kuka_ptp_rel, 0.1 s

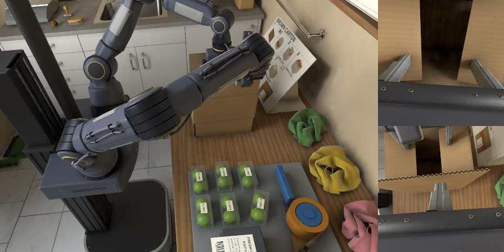R joints 13 46 52 66 -22 73 -59, 564 -32 1148, 2 58 -82, 100 -2 1, 0. L joints -6 38 17 77 -30 75 -61, 533 116 1067, 0 -1 -100, -100 2 0, 110. Torso joints 562. Base. Camera 351 -725 1657, 4 71 -71, 99 -10 -5

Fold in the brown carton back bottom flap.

R: PTP_REL {A1 -1.36, A2 0.49, A3 -0.41, A4 0.00, A5 -0.28, A6 -0.79, A7 0.99}
L: GRIP(109.6)
